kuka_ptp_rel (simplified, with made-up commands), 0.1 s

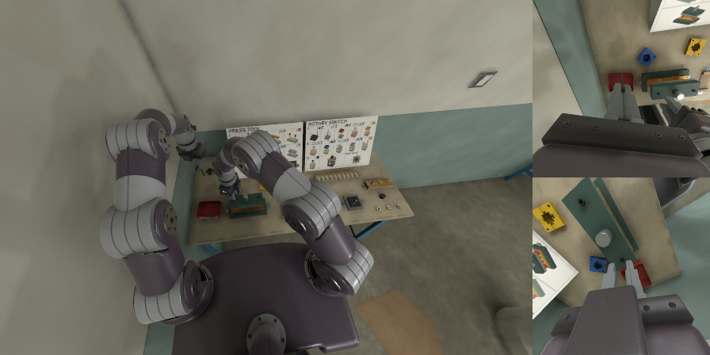R joints -37 47 19 78 0 37 148, 430 90 175, -1 0 -100, -93 37 1, 19. L joints 4 35 23 69 0 52 159, 544 220 278, 1 0 -100, -31 -95 -1, 4. Torso joints 871. Camera 14 -8 896, 56 -8 -82, -14 -99 0

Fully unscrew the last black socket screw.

R: PTP_REL {A1 -0.22, A2 1.75, A3 0.25, A4 -1.13, A5 -0.20, A6 -0.90, A7 4.40}
L: GRIP(0.0)
